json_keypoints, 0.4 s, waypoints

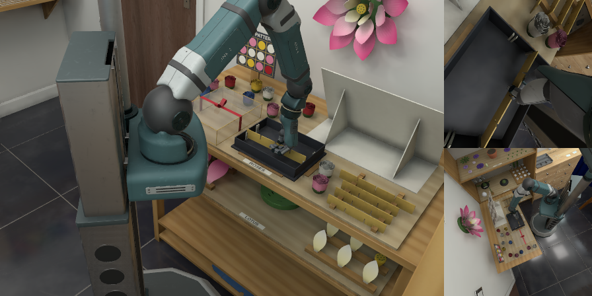R 411 249 53, -44 44 -78, 27 -77 -58, 0, tips 38 57 115, 21 46 120, 5 46 118. Base. Camera 38 -822 859, 15 79 -59, 99 -15 5
{"arm": {"points": [464.0, 196.1, 147.0, 408.6, 256.4, 58.7, 413.9, 241.0, 47.1], "thumb": [38.0, 57.0, 115.4], "index": [21.0, 46.1, 119.9], "middle": [5.0, 46.0, 117.8]}, "base": [0.0, 0.0, 0.000]}

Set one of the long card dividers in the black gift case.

{"arm": {"points": [463.8, 196.3, 138.1, 408.6, 256.5, 49.6, 414.0, 241.1, 38.0], "thumb": [32.7, 55.7, 117.0], "index": [20.8, 45.4, 119.4], "middle": [5.0, 45.9, 117.8]}, "base": [-0.1, 0.0, 0.000]}
